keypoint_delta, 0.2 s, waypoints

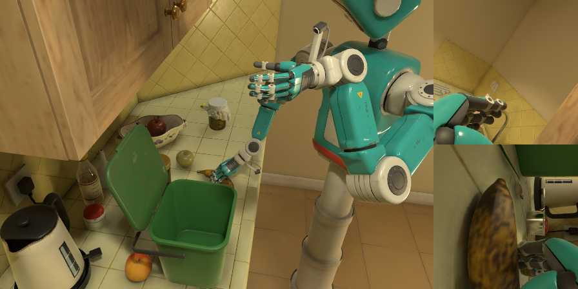R 22 787 895, -43 86 27, -67 -10 -74, 63, tips 10 -8 81, 14 70 82, 2 69 83, -8 70 81, -18 67 69. L 63 216 495, -98 -2 17, 17 5 98, 63, tips 10 8 81, 14 -69 82, 3 -70 83, -8 -70 80, -19 -69 68. Camera 1716, 0 58 81, 100 0 0

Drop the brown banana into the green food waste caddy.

R500501500i500500500m500500500r500499500l499502499 L500500500500500500500500500
